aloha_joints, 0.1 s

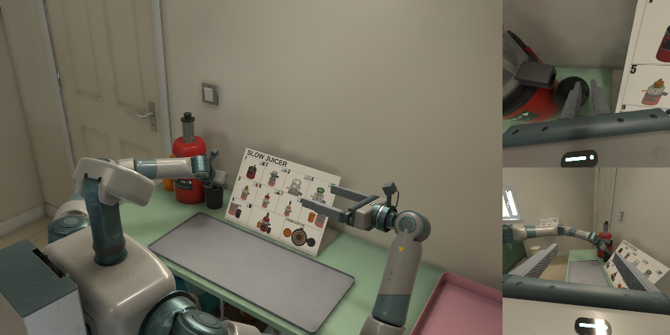R joints 56 27 -8 94 -64 86 -26, 616 -134 406, -3 100 -7, 99 2 -14, 128. L joints 82 54 -87 85 -138 60 65, 828 497 106, 68 28 -68, 36 -93 -2, 22. Torso joints 596. Camera -309 -742 1057, 65 61 -46, 69 -73 1
[1.425, 0.949, -1.524, 1.490, -2.401, 1.054, 1.138, 0.17, 0.984, 0.463, -0.134, 1.635, -1.125, 1.499, -0.452, 1.00, 0.596]

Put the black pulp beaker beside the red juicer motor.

[1.459, 0.984, -1.517, 1.611, -2.396, 1.142, 1.175, 0.27, 0.978, 0.463, -0.133, 1.637, -1.125, 1.499, -0.455, 1.00, 0.599]
